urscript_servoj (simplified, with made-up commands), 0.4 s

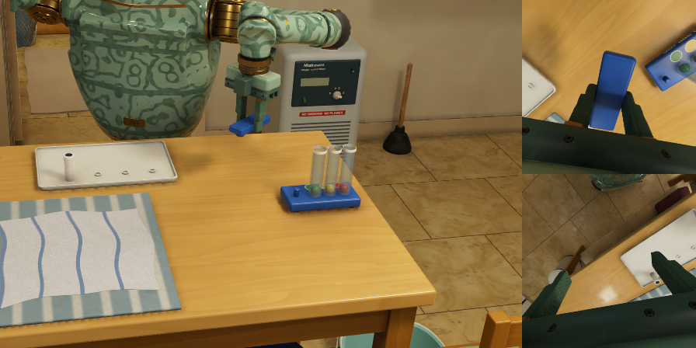R joints 150 39 -90 108 -95 132 -154, 380 -158 304, 0 0 -100, 0 100 0, 110. L joints 126 59 -96 94 147 -126 51, 526 353 155, 1 -1 -100, 48 88 0, 35. Torso joints 215. Base. Camera 2200 564 938, -88 -9 -47, -14 99 7
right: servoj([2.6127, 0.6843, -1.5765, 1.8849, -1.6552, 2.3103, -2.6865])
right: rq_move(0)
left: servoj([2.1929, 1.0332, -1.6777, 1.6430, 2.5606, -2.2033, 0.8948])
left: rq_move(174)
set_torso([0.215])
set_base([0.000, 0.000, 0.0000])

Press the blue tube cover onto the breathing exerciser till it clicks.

right: servoj([2.6126, 0.6840, -1.5774, 1.8843, -1.6557, 2.3107, -2.6875])
left: servoj([2.1468, 1.0804, -1.5854, 1.3857, 2.5692, -2.3783, 0.4066])
left: rq_move(254)
